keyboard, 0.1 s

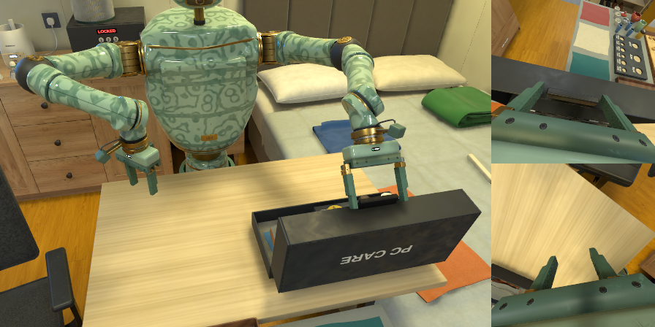R -267 630 760, 0 100 0, -84 0 55, 61. L 286 539 602, 14 74 -66, -98 0 -21, 106. Base. Camera 811, 0 59 81, 100 0 0

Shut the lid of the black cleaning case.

L> x3
